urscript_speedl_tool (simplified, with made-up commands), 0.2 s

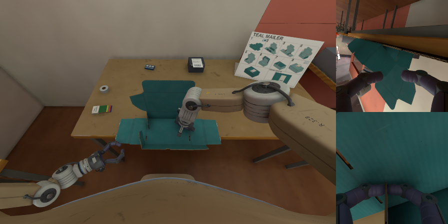R 87 633 336, 1 97 24, -89 -10 44, 0, tips 0 -18 125, 0 -2 127. L -222 588 200, 80 17 57, -59 28 76, 28, tips 0 23 130, 0 -22 131. Base. Head 0 55. Camera 632, 0 82 57, 100 0 0

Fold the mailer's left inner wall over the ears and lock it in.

right: speedl(in_tool([0.000, 0.000, 0.000, 0.00, 0.00, 0.00]), a=5)
right: rq_move(255)
right: set_thumb([0.000, 0.000, 0.000])
right: set_index([0.000, 0.000, 0.000])
left: speedl(in_tool([0.085, 0.008, -0.003, -0.06, -0.38, -0.52]), a=5)
left: rq_move(199)
left: set_thumb([0.000, 0.000, 0.000])
left: set_index([0.000, 0.000, 0.000])
set_base([0.000, 0.000, 0.00])
set_head([0.00, 0.00])
